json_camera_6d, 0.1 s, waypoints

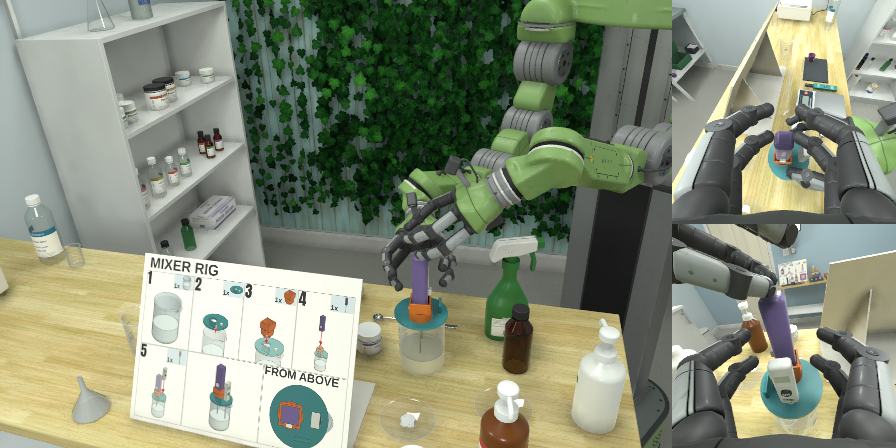R 149 92 1012, -12 65 -75, -96 12 26, 73, tips 19 -44 146, 18 44 146, -18 40 147, -18 -40 146. L 137 25 952, -76 49 42, 17 -48 86, 23, tips 18 20 147, 18 -19 147, -18 -20 147, -18 19 147. Base. Camera 769, -7 -88 -47
{"right": {"position": [0.149, 0.092, 1.012], "rotation": [-0.256, -0.752, -0.607, -0.959, 0.118, 0.258], "gripper": 0.073, "thumb": [0.019, -0.044, 0.146], "index": [0.018, 0.044, 0.146], "middle": [-0.018, 0.040, 0.147], "ring": [-0.018, -0.040, 0.146]}, "left": {"position": [0.137, 0.025, 0.952], "rotation": [-0.623, -0.729, -0.282, 0.166, -0.476, 0.864], "gripper": 0.023, "thumb": [0.018, 0.020, 0.147], "index": [0.018, -0.019, 0.147], "middle": [-0.018, -0.020, 0.147], "ring": [-0.018, 0.019, 0.147]}, "base": [0.000, 0.000, 0.000]}

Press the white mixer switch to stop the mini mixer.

{"right": {"position": [0.158, 0.045, 1.052], "rotation": [-0.269, -0.752, -0.602, -0.956, 0.131, 0.263], "gripper": 0.073, "thumb": [0.019, -0.044, 0.146], "index": [0.018, 0.044, 0.146], "middle": [-0.018, 0.041, 0.146], "ring": [-0.018, -0.041, 0.146]}, "left": {"position": [0.169, -0.033, 0.929], "rotation": [-0.618, -0.735, -0.279, 0.173, -0.473, 0.864], "gripper": 0.062, "thumb": [0.018, 0.039, 0.147], "index": [0.018, -0.038, 0.147], "middle": [-0.018, -0.042, 0.146], "ring": [-0.018, 0.042, 0.146]}, "base": [0.000, 0.000, 0.000]}
